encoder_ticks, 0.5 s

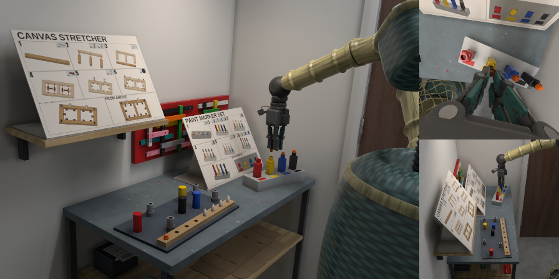R joints 152 30 2 90 -31 -64 2, 755 -487 973, -1 0 -100, 0 -100 0, 11. Torso joints 467. Base. Camera -167 715 1368, 71 -65 -25, -66 -75 5
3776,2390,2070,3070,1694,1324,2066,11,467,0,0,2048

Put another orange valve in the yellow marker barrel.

3764,2392,2065,3081,1690,1348,2069,0,467,0,0,2048
